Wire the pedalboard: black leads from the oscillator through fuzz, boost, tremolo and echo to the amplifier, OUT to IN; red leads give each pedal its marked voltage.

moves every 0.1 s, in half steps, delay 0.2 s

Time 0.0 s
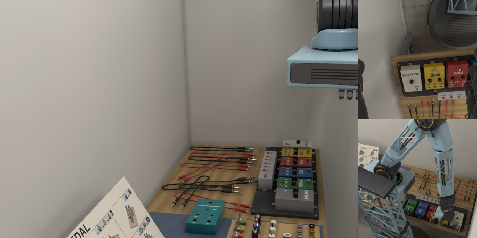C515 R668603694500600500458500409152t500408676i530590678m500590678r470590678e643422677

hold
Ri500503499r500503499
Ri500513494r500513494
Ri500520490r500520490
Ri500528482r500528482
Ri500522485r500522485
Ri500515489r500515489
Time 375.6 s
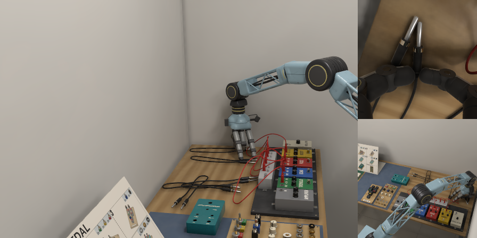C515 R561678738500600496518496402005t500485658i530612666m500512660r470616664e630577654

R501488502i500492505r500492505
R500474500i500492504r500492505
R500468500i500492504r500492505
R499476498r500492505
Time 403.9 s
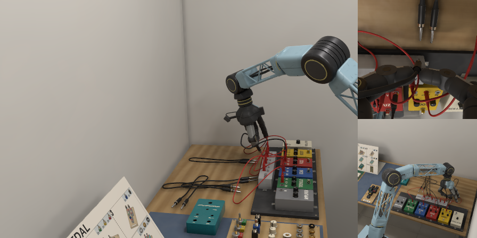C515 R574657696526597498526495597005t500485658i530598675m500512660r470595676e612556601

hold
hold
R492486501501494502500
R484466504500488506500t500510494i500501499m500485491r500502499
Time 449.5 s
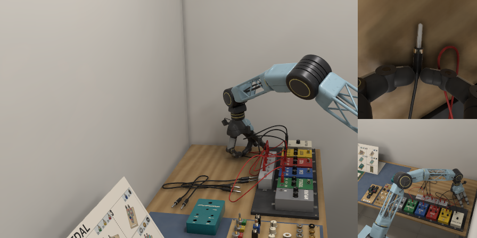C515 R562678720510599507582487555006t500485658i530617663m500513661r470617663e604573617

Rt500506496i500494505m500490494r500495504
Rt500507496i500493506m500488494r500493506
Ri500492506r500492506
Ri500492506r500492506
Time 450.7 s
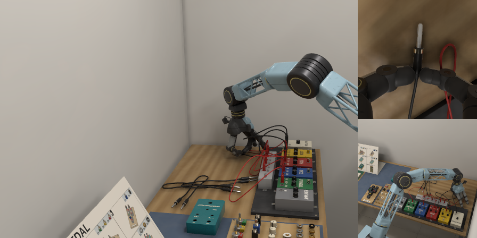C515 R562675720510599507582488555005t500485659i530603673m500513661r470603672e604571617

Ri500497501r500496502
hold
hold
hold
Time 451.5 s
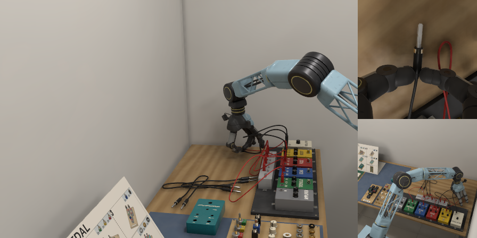C515 R562672720510599507582488555005t500485659i530595676m500513661r470594677e605570616

R464482502496472502500
R454478499496460502500
R452478494497450503500
R459480489499446503500
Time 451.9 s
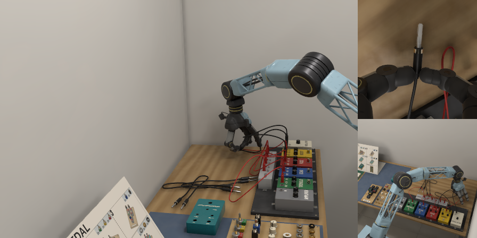C515 R558670720509599507576489563005t500485659i530595676m500513661r470594677e606571618

R468486485498446501500
R473490481498446501500
R477490481498446501500
R479490481498446501500
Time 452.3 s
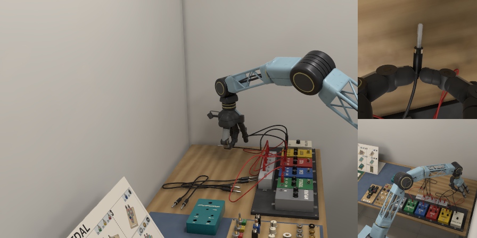C515 R549666718504600508546491588005t500485659i530595676m500513661r470594677e608569619

R480494482498448501500
R479494481498448501500
R481492480497446499500
R483494479497446499500
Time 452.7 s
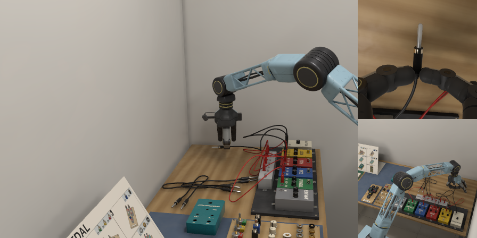C515 R544664714501600507507493599005t500485659i530595676m500513661r470594677e611566620

R483496479499446498500e506492498
R484494476499446498500
R482492473499446498500
R488492477501448497500
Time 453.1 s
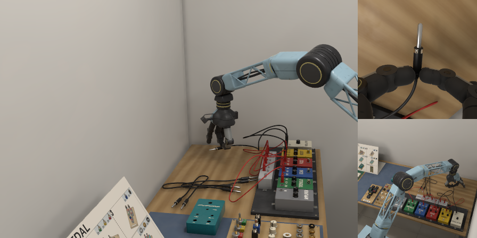C515 R540663710499600506466494594005t500485659i530595676m500513661r470594677e613564620

R489492474501448497500
R490494472501446497500
R492494471503446497500
R494492470505448496500
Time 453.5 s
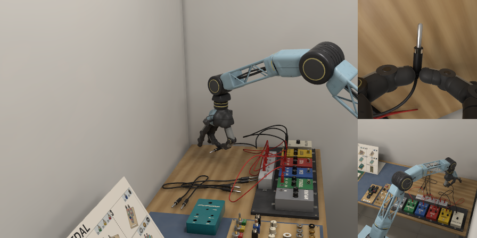C515 R537661704498600506431494572005t500485659i530595676m500513661r470594677e615561620

R495494467505448496500
R497494467506446498500
R499492466506446498500
R501492465506448498500
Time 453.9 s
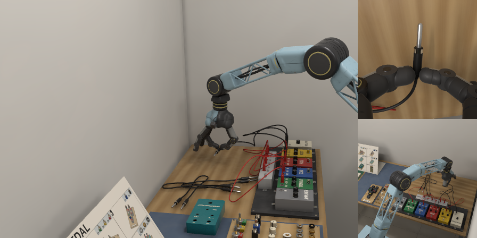C515 R535660697498600507408495538005t500485659i530595676m500513661r470594677e618557617

R499494466506448500500
R501494465506448500500
R503492464506446500500
R505494465507446501500
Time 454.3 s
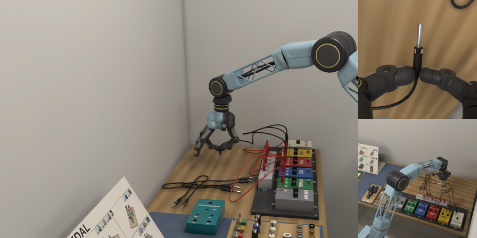C515 R535659690495599511400495498005t500485659i530595676m500513661r470594677e623551614

R508494468510448502500
R515496468510450504500
R519498466509448507500
R526498468511448511500
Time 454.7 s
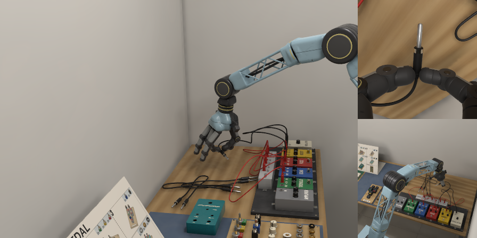C515 R536657682489598513409495458005t500485659i530595676m500513661r470594677e631545612

R531500470512450512500
R537502469512452514500
R542502472511454517500e570468492
R543502473509458516500e564474493
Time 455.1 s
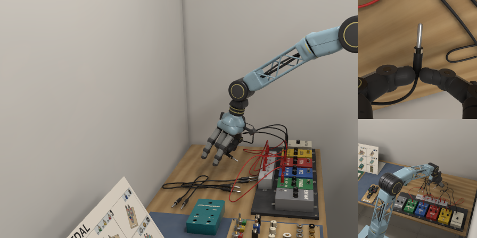C515 R541658675476596515433495426005t500485659i530595676m500513661r470594677e643537610

R538504478506462515500e555480501
R538510482505466513500e546484502
R544520482504476509500e534488499
R545524483502486506500e526492496
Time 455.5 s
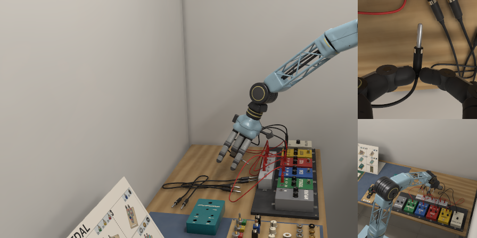C515 R549658669460591512461495408005t500485659i530595676m500513661r470594677e657531608

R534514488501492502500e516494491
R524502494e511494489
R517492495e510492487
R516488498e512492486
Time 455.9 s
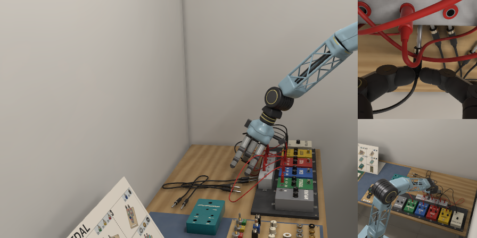C515 R558662666454588508473495404005t500485659i530595676m500513661r470594677e663529607

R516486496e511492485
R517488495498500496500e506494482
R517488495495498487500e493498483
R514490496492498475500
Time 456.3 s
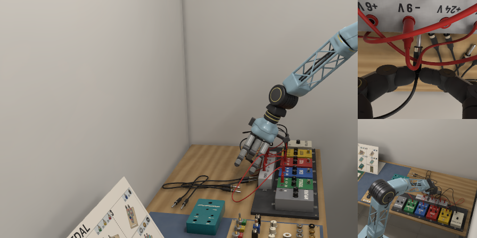C515 R561660665454588508474495404004t500485659i530595676m500512661r470594677e666527604

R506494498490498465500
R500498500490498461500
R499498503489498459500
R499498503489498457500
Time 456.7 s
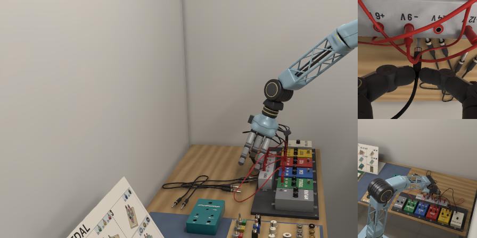C515 R565658664469595503474494404004t500485659i530595676m500512661r470594677e662528602

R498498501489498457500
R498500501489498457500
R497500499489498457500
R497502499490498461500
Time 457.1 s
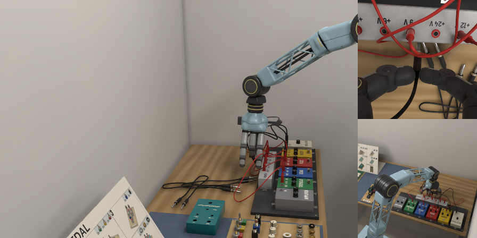C515 R566657664499600494474494404004t500485659i530595676m500512661r470594677e648534607

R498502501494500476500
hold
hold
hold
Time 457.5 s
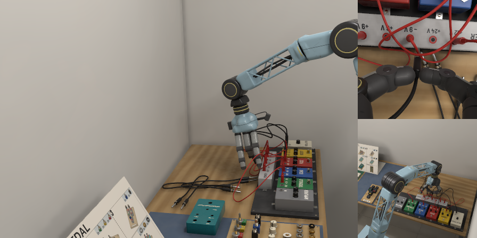C515 R566657664524596488474495404004t500485659i530595676m500512661r470594677e636542612

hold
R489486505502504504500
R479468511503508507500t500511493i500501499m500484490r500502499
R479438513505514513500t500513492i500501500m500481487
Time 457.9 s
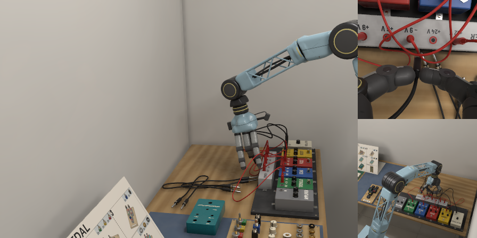C515 R566657664524596488474495404004t500485659i530595676m500512661r470594677e635543612

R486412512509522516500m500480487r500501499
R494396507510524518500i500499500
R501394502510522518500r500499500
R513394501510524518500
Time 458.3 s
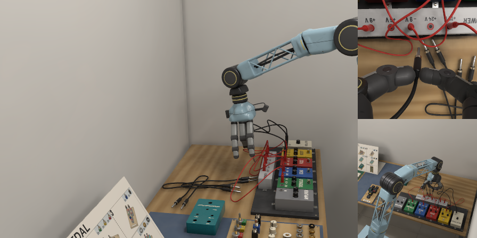C515 R561645667515598490464496407004t500485659i530596676m500512661r470596676e640539610

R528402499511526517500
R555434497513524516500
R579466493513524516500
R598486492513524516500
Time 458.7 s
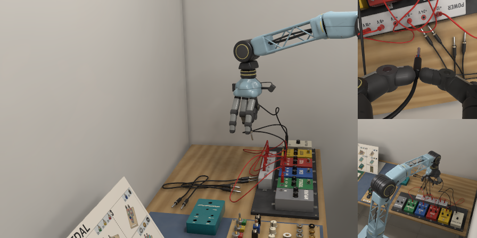C515 R564622667500600497447497415004t500485659i530594676m500512661r470595676e654530601

R605496491514522514500
R604508489514520512500
R598524490513520510500
R568554496509514507500
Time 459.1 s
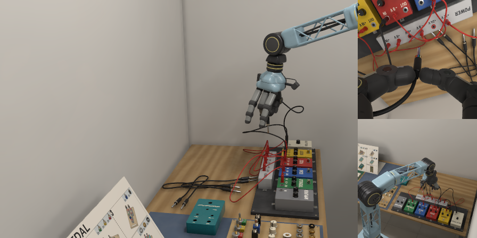C515 R583618666489599508433499426004t500485659i530594676m500512661r470595676e676522586

R532584498505506502500
R507596501
R502588499
R500570500
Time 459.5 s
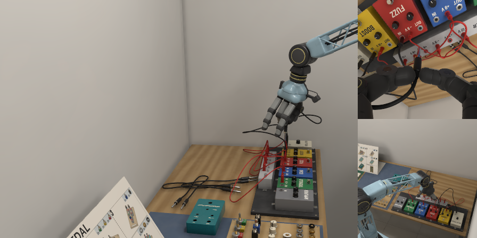C515 R598630664484597517426499433004t500485659i530594676m500512661r470595676e687520579

R500552500
R500528500
hold
hold
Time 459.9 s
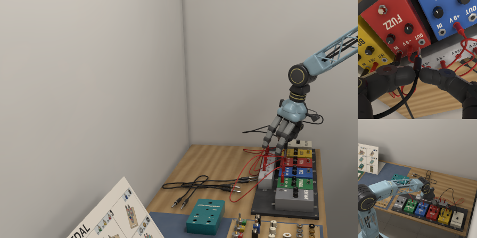C515 R598646664485597517426500433004t500485659i530594676m500512661r470595676e681521583

hold
R498502496501500497500
R497504493
R494506490502502495500
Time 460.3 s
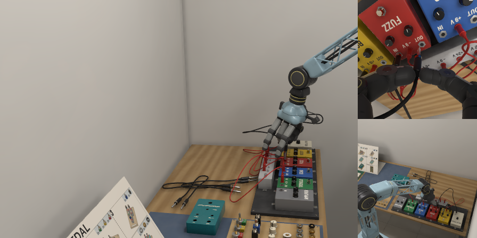C515 R598647664485597517426500433004t500485659i530594676m500512661r470595676e681521584

R494504492504502494500
R493506494
R497510497
R498512501
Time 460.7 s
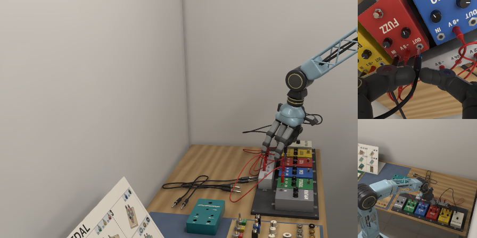C515 R597648663489597519425504434004t500485659i530594676m500512661r470595676e680521584

R497510503
R497510503
R498510501
R502510499
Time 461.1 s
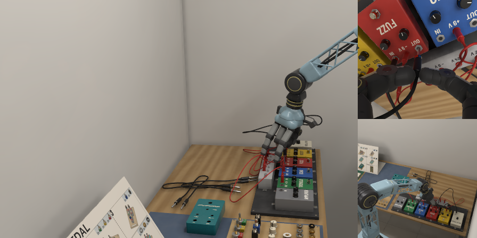C515 R597650663489597519425504434004t500485659i530594676m500512661r470595676e678521585

R502508499
hold
hold
hold
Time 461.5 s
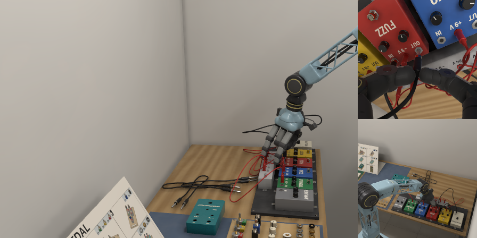C515 R597652663489597519425504434004t500485659i530594676m500512661r470595676e677522585

R500506500495500498500t500519487i500502500m500472479r500502499
R498514501486500493500t500523483m500466472r500501500
R499522503479500491500i500501500m500465472
R499524503477500492500t500524483i500499501
R500522500482500492500i500498501r500499500
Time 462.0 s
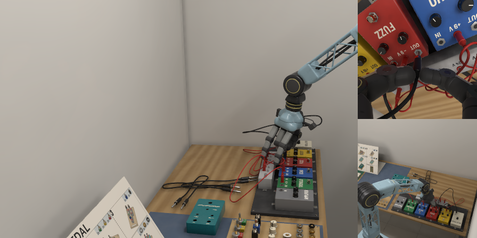C515 R597653663491598515425503433004t500485659i530596675m500512661r470596676e675522588

R499526498
R499526498
R501524497
R499526498
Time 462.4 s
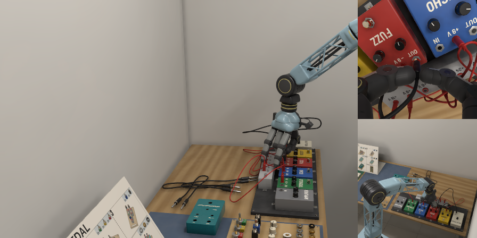C515 R597657663496600503425499433004t500485659i530595676m500513661r470595676e669524593

R499532498
R499532498
hold
R499530498
